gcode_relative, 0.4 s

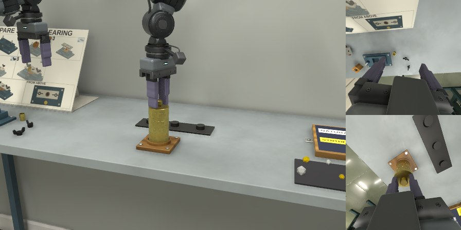R 367 -236 132, 0 0 -100, 99 -12 0, 32. L 324 221 202, 0 0 -100, 0 -100 0, 94. Base. Camera -388 -778 415, 79 52 -33, 55 -84 1

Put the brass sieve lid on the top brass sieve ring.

T1 G91 G1 X-1.4 Y0.0 Z36.6 A0.0 B0.0 C0.0 S71.8
